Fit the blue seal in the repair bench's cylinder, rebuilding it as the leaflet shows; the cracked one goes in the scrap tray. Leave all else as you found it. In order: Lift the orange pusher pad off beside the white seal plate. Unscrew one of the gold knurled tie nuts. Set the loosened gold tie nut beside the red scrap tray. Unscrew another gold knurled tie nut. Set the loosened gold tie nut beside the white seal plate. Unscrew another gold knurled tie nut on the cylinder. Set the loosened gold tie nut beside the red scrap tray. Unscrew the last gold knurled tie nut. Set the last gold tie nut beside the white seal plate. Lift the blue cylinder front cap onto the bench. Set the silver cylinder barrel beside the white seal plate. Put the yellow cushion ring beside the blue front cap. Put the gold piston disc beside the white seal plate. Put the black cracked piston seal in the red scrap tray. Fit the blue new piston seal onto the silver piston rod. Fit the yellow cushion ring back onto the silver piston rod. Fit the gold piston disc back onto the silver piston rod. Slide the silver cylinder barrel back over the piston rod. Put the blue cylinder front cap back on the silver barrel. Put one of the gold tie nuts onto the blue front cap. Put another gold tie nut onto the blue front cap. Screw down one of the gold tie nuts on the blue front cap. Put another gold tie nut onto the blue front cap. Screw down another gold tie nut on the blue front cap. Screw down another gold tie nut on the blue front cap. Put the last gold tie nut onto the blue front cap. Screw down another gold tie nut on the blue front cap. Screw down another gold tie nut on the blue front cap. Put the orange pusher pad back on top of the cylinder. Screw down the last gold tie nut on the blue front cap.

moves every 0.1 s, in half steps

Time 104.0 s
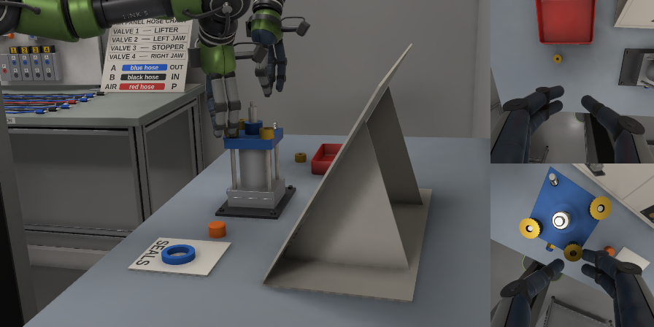C517 R486559508500600500531500405023t500480645i512522647m488520647e404504493 L509554565503600507463507407024t500521646i512480647m488480646e429505594

R555498526
R549498505
R535498479
R506498468
R477498473
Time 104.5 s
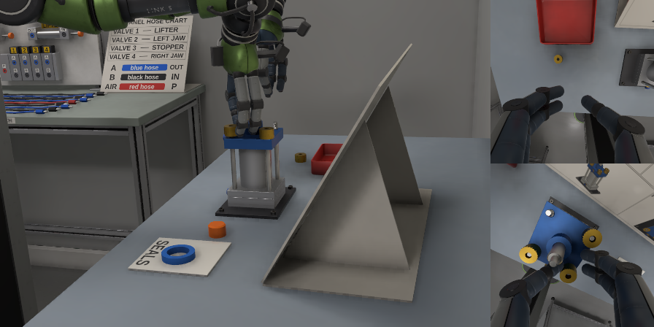C517 R494559507500600500532500405024t500479645i512520647m488520647e413500492 L509554565503600507463507407024t500521646i512480647m488480646e429505594

R457498477
R452498467
R452500474
R456500502t500507499
R478500531t500507499
